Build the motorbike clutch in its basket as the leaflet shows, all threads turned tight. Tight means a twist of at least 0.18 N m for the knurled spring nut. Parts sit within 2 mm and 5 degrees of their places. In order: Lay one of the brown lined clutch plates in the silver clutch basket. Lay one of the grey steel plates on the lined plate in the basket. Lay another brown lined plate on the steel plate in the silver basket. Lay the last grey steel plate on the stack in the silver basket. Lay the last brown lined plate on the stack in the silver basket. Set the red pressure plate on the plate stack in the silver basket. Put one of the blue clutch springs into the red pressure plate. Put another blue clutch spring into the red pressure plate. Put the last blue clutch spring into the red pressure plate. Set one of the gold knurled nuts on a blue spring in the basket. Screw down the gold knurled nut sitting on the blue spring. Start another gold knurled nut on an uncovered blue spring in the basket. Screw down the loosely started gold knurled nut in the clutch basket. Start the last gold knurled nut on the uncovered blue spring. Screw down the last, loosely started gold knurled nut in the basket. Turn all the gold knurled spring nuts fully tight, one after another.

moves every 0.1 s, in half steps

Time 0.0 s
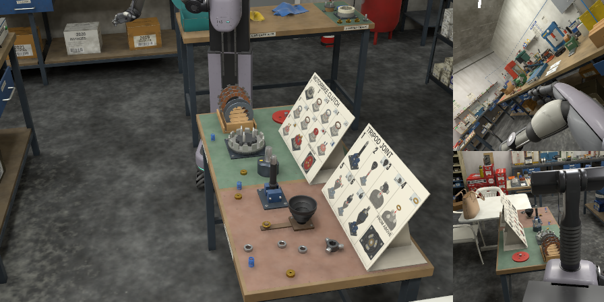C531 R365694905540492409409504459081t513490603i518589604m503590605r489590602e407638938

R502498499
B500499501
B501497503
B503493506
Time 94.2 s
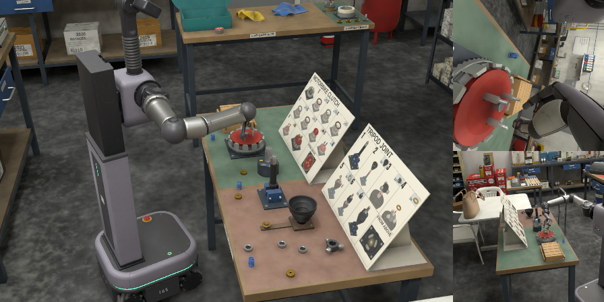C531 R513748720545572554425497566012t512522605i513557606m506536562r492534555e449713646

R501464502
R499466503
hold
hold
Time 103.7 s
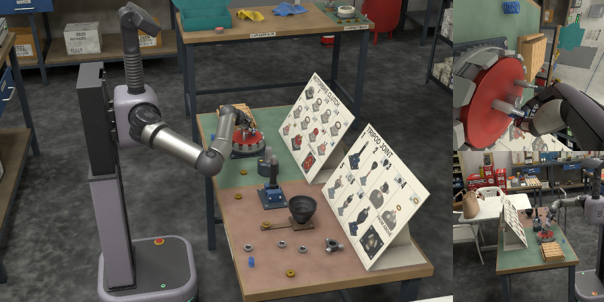C531 R519757722568572512483500599006t512525605i513550606m506537556r492535550e479732622

hold
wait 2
Rt501504499i501496499
Rt501500500i500499500
Rt500498500i500502500
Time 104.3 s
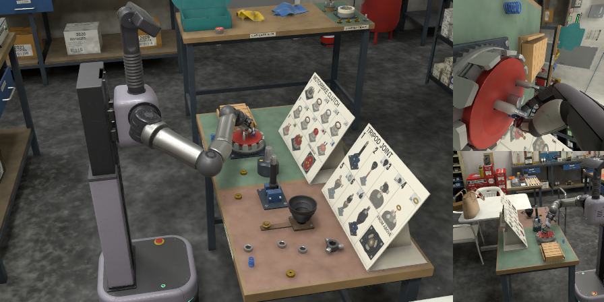C531 R519757722568572512483500599007t512525605i513551606m506537556r492535550e479733622

Rt500497500i499503500
Rt500496500i499504500
Rt500493499i499509499m500500502r500500501
Rt501497500i500507499m500500504r500499503
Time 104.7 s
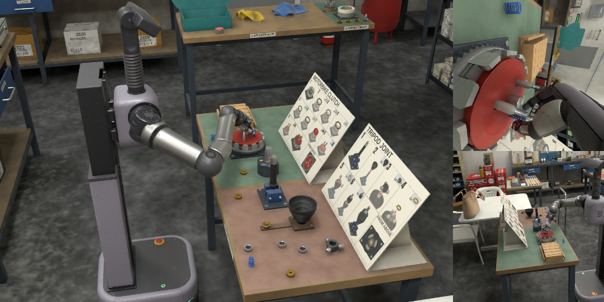C531 R519757722568572512483500599016t512519605i512557606m506536557r492535550e479733622

Ri500504499r500499504
Rm500500504r500499504
Rt500501500
R496488501
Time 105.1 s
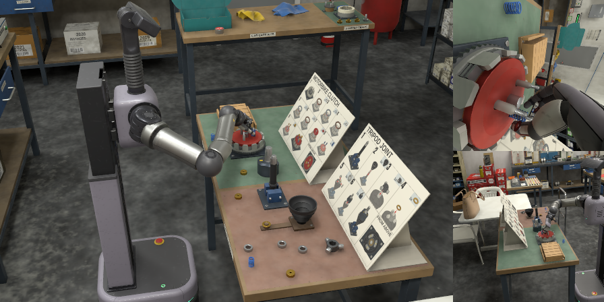C531 R519757722568572512483500599017t513519605i512560605m506536562r492534555e479733622

R492472501r500500501
R487448500e504484501
R485426499
R485428499
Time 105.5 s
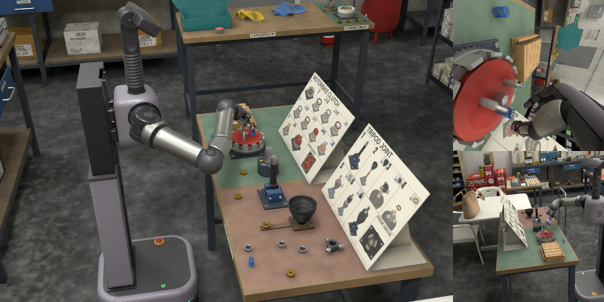C531 R517750721568572512483500599017t513519605i512560605m506536562r492534555e480730622

R490450501
hold
hold
hold
